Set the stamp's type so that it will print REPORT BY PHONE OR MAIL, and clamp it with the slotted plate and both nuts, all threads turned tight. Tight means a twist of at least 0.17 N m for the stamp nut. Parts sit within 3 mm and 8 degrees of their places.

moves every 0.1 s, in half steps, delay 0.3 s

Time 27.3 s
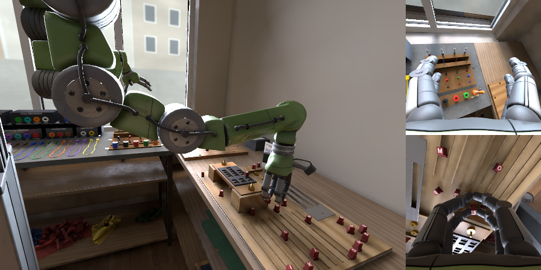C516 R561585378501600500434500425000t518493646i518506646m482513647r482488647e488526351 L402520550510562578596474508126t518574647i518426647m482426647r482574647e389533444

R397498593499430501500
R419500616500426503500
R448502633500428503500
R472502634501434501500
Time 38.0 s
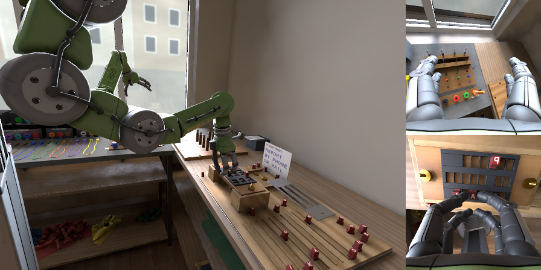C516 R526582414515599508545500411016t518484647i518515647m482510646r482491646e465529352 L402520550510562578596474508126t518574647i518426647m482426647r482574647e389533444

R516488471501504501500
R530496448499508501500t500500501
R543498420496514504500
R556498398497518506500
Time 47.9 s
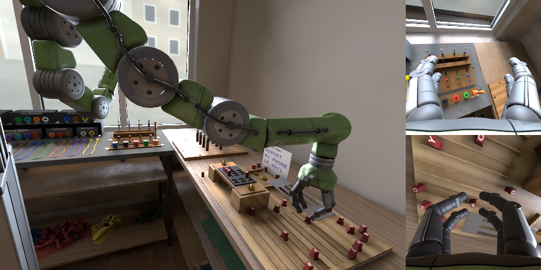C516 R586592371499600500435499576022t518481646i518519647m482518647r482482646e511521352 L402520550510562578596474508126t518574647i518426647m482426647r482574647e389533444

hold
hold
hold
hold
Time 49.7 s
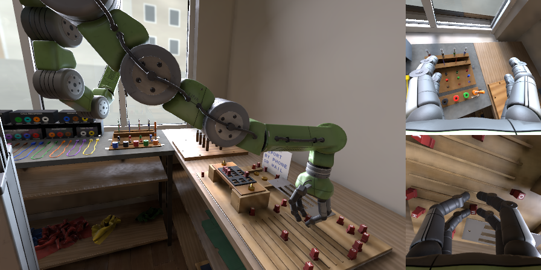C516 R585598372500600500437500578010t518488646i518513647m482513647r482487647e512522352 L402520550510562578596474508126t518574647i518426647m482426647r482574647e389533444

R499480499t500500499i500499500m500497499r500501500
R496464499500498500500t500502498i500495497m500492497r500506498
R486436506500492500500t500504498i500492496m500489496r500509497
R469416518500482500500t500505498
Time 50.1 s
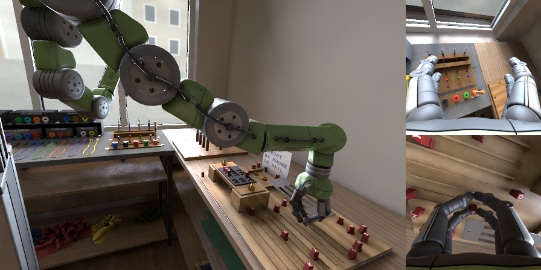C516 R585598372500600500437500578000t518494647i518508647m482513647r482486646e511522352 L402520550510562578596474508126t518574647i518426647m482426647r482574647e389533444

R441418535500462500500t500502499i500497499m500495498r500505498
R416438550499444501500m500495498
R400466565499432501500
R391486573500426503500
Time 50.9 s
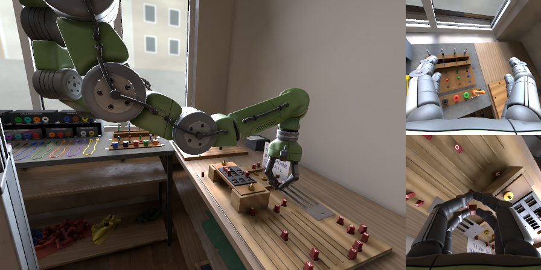C516 R563577386501600500406501535000t518493646i518507646m482511647r482486646e493529355 L402520550510562578596474508126t518574647i518426647m482426647r482574647e389533444

R421500557500446503500
R446500539501462501500
R471500519501480501500
R489500506
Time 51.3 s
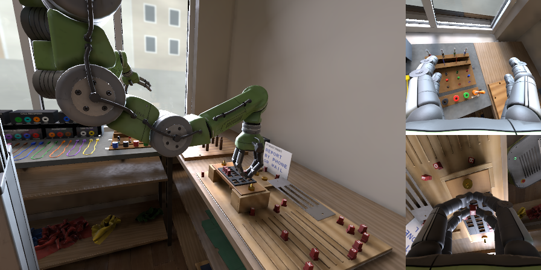C516 R543577401501600500401501487000t518493646i518507646m482511647r482486646e479532358 L402520550510562578596474508126t518574647i518426647m482426647r482574647e389533445

R496504499
R500506497
R500504497
R500502497
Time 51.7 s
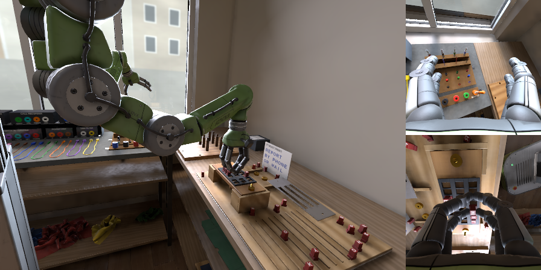C516 R533577408501600500407501464000t518493646i518507646m482511647r482486646e476532359 L402520550510562578596474508126t518574647i518426647m482426647r482574647e389533445

hold
hold
hold
hold
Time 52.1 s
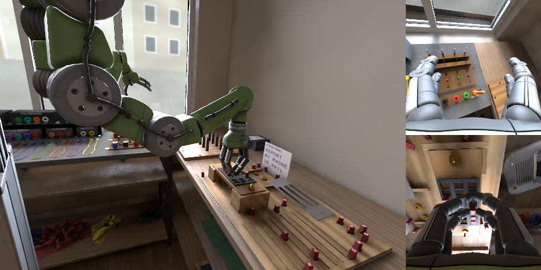C516 R533578408500600500407500464000t518493646i518507646m482511647r482486646e476533359 L402520550510562578596474508126t518574647i518426647m482426647r482574647e389533445

hold
hold
hold
R500500497
hold
hold
R500498497
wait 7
R500504497500498500500
R499510499
R497512497
R497512497
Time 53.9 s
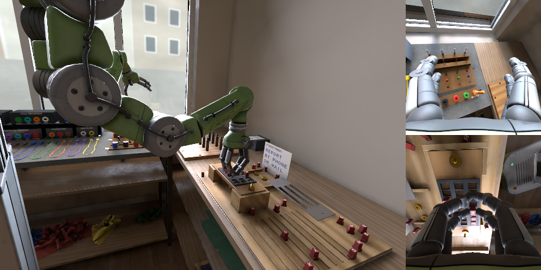C516 R533578408500600500407500464000t518493646i518507646m482511647r482486646e476533358 L402520550510562578596474508126t518574647i518426647m482426647r482574647e389533445

R500510497
R501506499
hold
hold
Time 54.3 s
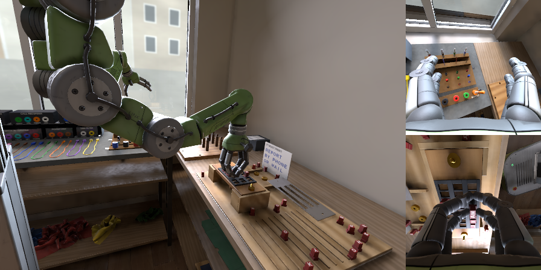C516 R533581408500600500407500464000t518493646i518507646m482511647r482486646e475534358 L402520550510562578596474508126t518574647i518426647m482426647r482574647e389533445

hold
R499500499500498500500t500501500i500498499m500496499r500505499
Rt500496500i500504500m500501499r500501499
Rt500490501i500510501m500506500r500497500
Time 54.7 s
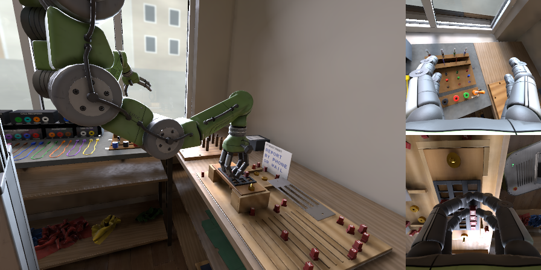C516 R533582408500600500407500464000t518493646i518507646m482511647r482486646e475534358 L402520550510562578596474508126t518574647i518426647m482426647r482574647e389533445

R500494497t500489501i500511501m500507500r500495500
R500482497500502500500m500506500
R500472494t500497500
R510472484500512500500
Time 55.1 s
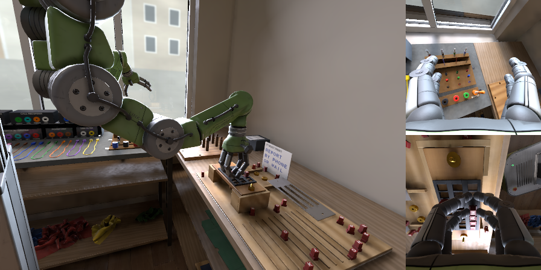C516 R533582408500600500407500463005t518489646i518510646m482513646r482486646e475534358 L402520550510562578596474508126t518574647i518426647m482426647r482574647e389533445

R525480465501528501500
R549488437504554501500e518490478 Le501502501
R572494411507576501500
R587498389510594498500
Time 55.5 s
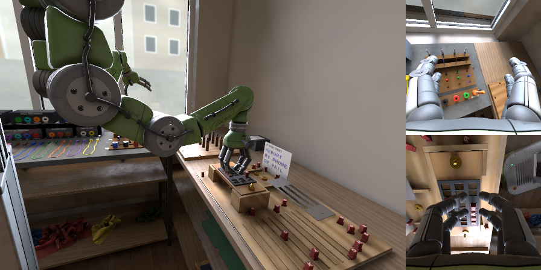C516 R534577407500600500406500466020t518482647i518518647m482519646r482482647e476532358 L402520550510562578596474508126t518574647i518426647m482426647r482574647e389533445

R593498376511604497500
R593498371510606496500
R592502369507606493500
R587526368505606491500
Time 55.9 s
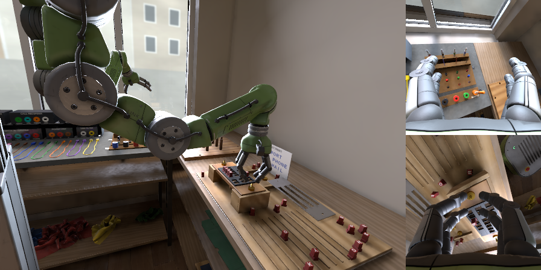C516 R548576390501600505402500519020t518482647i518518647m482519646r482481647e481532352 L402520550510562578596474508126t518574647i518426647m482426647r482574647e389533445

R582550374504602490500
R567562392503586491500
R552558417501566493500
R529546450498540493500
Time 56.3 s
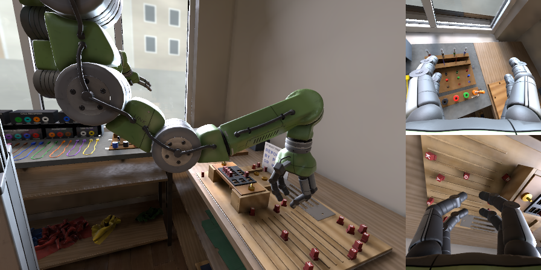C516 R568578362510599507444499583020t518482647i518518647m482519646r482481647e488535343 L402520550510562578596474508126t518574647i518426647m482426647r482574647e389533445

R511534480498518496500
R501522496
R497512500
R497506500
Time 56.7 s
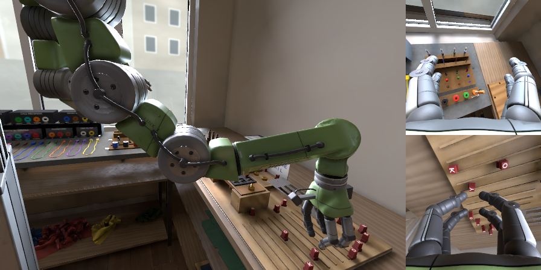C516 R580589344516599503489499599020t518482647i518518647m482519646r482481647e493536338 L402520550510562578596474508126t518574647i518426647m482426647r482574647e389533445

R499504501
hold
hold
R499498499
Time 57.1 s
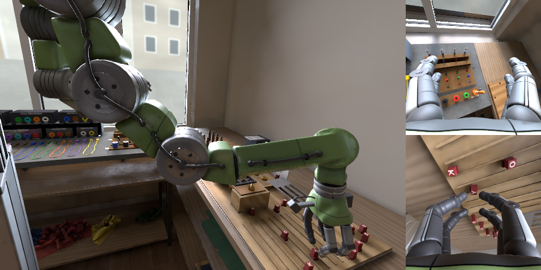C516 R580594343517599502493500600020t518482647i518518647m482519646r482481647e492537338 L402520550510562578596474508126t518574647i518426647m482426647r482574647e389533445

hold
R499500499t500503500i500496500m500498500r500503500
R497512500t500505500i500494500m500495500r500505500
R497520503500498500500t500505500i500494500r500505500
R497516503t500505500i500494499m500495500r500505500
Rt500505500i500494499m500495500r500505500
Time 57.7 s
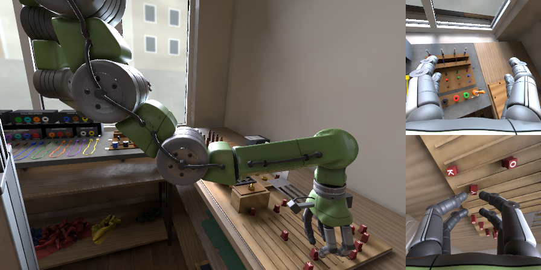C516 R580594343517598501493500600019t518482647i518518647m482519646r482482647e492537338 L402520550510562578596474508126t518574647i518426647m482426647r482574647e389533445

Rt500500499i500499500m500495500r500505500
Rt500500499m500495500r500505500
R499498499i500499499m500495500r500505500
R499494499m500495500r500505500
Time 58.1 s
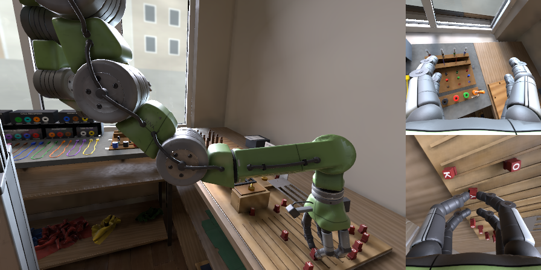C516 R580597344517599501492500600009t518487647i518512647m482513647r482488647e492538338 L402520550510562578596474508126t518574647i518426647m482426647r482574647e389533445

R499482499t500502499i500496498m500498499r500502499
R499464501500498500500t500505498i500491497m500494497r500506497
R496434513500490500500t500506498i500489496m500493496r500508496
R492414531500478500500t500506498i500490497
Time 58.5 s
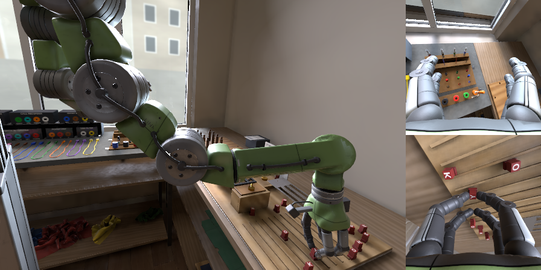C516 R580597344517599502492500600010t518486647i518513647m482508647r482493647e492538338 L402520550510562578596474508126t518574647i518426647m482426647r482574647e389533445

R485420565500456500500i500492497
R478438595500436500500
R467466618499420501500
R456486630499410501500
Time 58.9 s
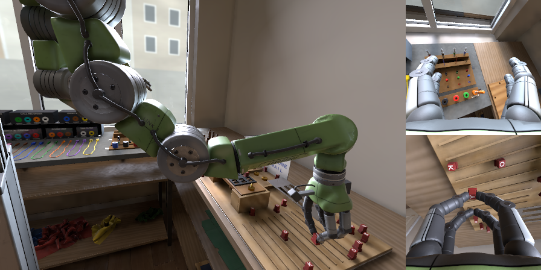C516 R580585347517598503484500599008t518487647i518511646m482506646r482494646e493536339 L402520550510562578596474508126t518574647i518426647m482426647r482574647e389533445

R442498630500406500500
R431500625501404501500
R419498616501404501500
R411498608501406501500
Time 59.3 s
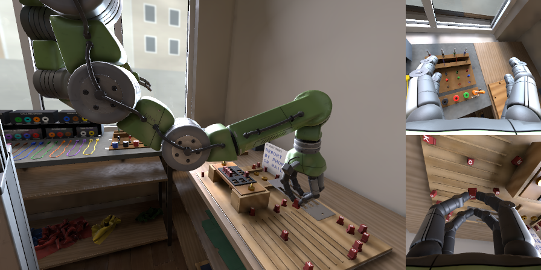C516 R573576371513599510434501576008t518487646i518511647m482506646r482494646e492533346 L402520550510562578596474508126t518574647i518426647m482426647r482574647e389533445

R409500595501412501500
R411500581501418501500
R429500560503436500500
R451500536501456501500
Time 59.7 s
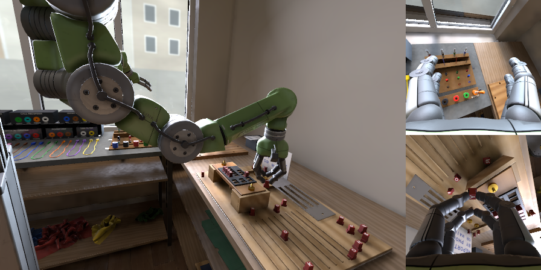C516 R556576397503599516401500515008t518487646i518511647m482506646r482494646e487533354 L402520550510562578596474508126t518574647i518426647m482426647r482574647e389533445

R475500518501478501500
R492498506501492501500
R499502499
R501504496
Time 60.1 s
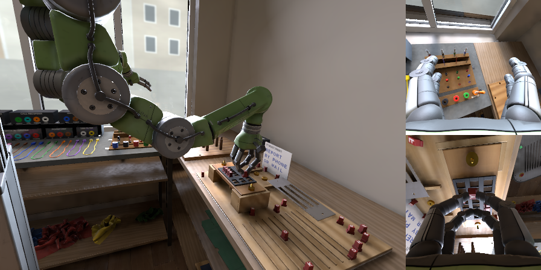C516 R541577410495599516406500467008t518487646i518511647m482506646r482494646e482533358 L402520550510562578596474508126t518574647i518426647m482426647r482574647e389533445

hold
R500500497
R499500499
hold
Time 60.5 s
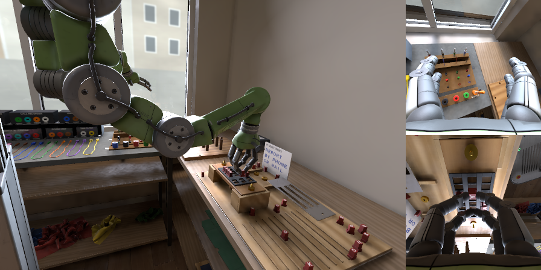C516 R539577412493599516407500464008t518487646i518511647m482506646r482494646e482533358 L402520550510562578596474508126t518574647i518426647m482426647r482574647e389533445

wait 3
R499504499
R499510499500502500500
R499512499
R500512497
R500508497
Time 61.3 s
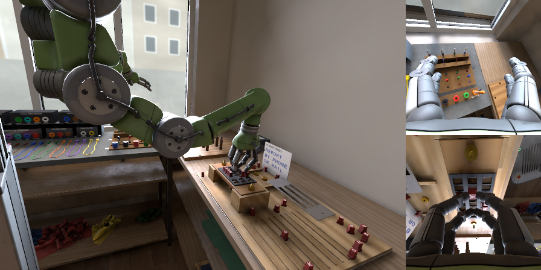C516 R540578411493598516407500464008t518487646i518511647m482506646r482494646e482533358 L402520550510562578596474508126t518574647i518426647m482426647r482574647e389533445

R500506497
hold
hold
hold
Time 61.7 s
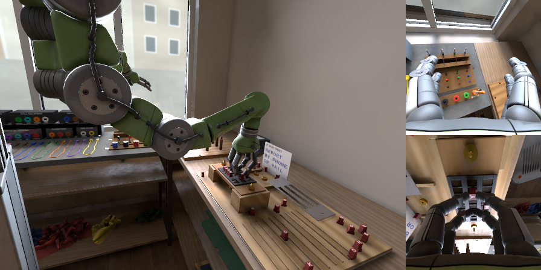C516 R539580412493599516406500465008t518487646i518511647m482506646r482494646e481534358 L402520550510562578596474508126t518574647i518426647m482426647r482574647e389533445

R499500499499498499500t500503499i500496499m500497499r500503499
Rt500499500i500499500m500499500r500501500
R499500499i500501500m500501500r500499500
Rt500498500i500502500m500502500r500498500
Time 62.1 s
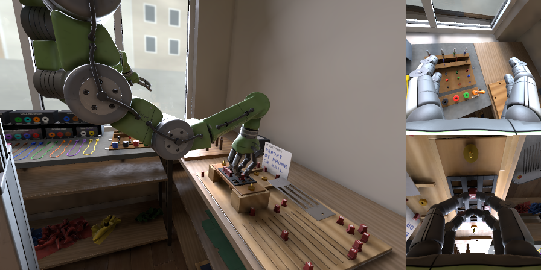C516 R540581411494599516407500464008t518487646i518511647m482506646r482494646e481534358 L402520550510562578596474508126t518574647i518426647m482426647r482574647e389533445

Rt500498500i500502500m500502500r500498500
R500496497503502500500t500497500i500503500m500503500r500497500
R498484496t500496500i500506500m500509500r500490500
R500472494500502500500t500498500r500490500
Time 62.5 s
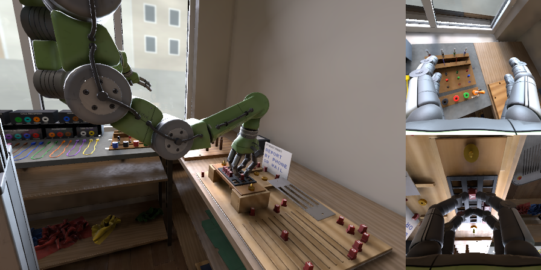C516 R539581412494599515407500464012t518485647i518513647m482508646r482493647e481534358 L402520550510562578596474508126t518574647i518426647m482426647r482574647e389533445

R507472484497512500500m500507500
R516480469496528499500
R534490438494554500500
R550496410492580500500
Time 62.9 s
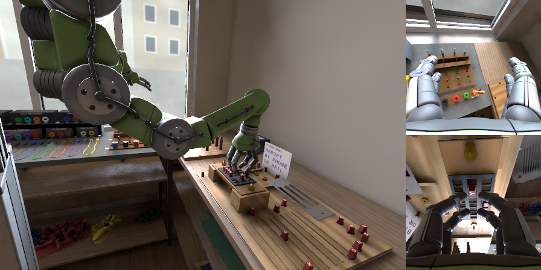C516 R540577411495599516406500466021t518481647i518518647m482516646r482484647e481533358 L402520550510562578596474508126t518574647i518426647m482426647r482574647e389533445

R561502384490598502500
R568506371489608503500
R569528367487610505500
R566552370487606507500
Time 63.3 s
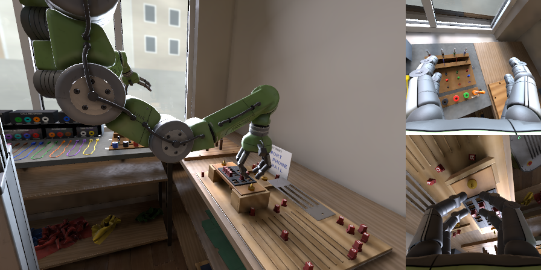C516 R548576396501599512401500512022t518481647i518519647m482518646r482482647e482534354 L402520550510562578596474508126t518574647i518426647m482426647r482574647e389533445

R554564388490590507500
R540562414494568506500
R523550447497540503500
R509536476497518500500
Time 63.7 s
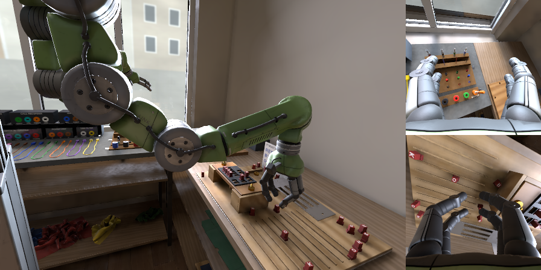C516 R563583368502600502438499579022t518481647i518519647m482518646r482482647e488535348 L402520550510562578596474508126t518574647i518426647m482426647r482574647e389533445

R501522493499506499500
R499512499
R497506500
R497502500
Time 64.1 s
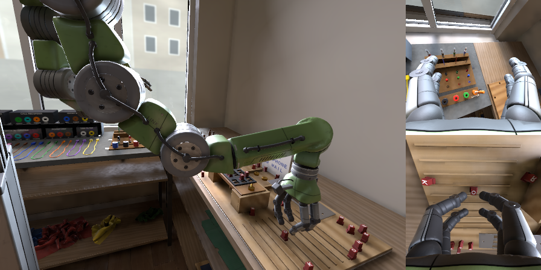C516 R567593359499600500461500592022t518481647i518519647m482518646r482482647e492536344 L402520550510562578596474508126t518574647i518426647m482426647r482574647e389533445

hold
R499500499
hold
hold
R499510499500510500500t500503500i500496500m500498501r500503500
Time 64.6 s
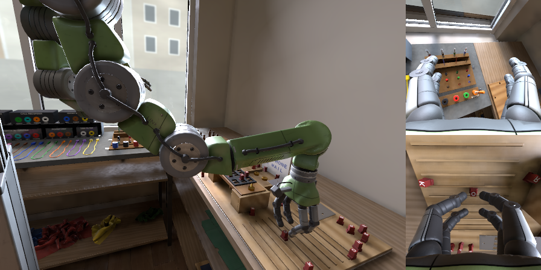C516 R567595359500600500461500592022t518481647i518519647m482518646r482482647e492537344 L402520550510562578596474508126t518574647i518426647m482426647r482574647e389533445

R499522499500518500500t500506500i500494500m500496501r500505500
R499518499i500494499m500495500r500505500
Rt500506500i500493500m500494500r500505500
Rt500506500i500494500m500494500r500505500
Rt500501500i500499500m500494500r500505500
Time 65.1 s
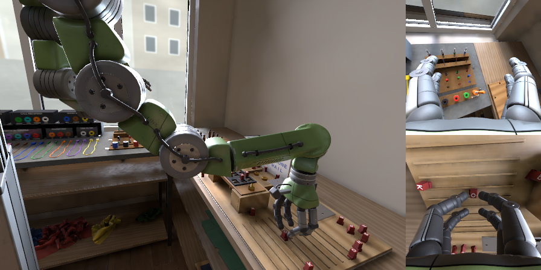C516 R567597359500600500466500594018t518483647i518517647m482518647r482483647e492537344 L402520550510562578596474508126t518574647i518426647m482426647r482574647e389533445

R499498499t500500499m500494500r500505500
R499496499m500494500r500505500
R499482499t500504499i500495498m500498499r500502499
R497464500500504500500t500507498i500490497m500494497r500505497
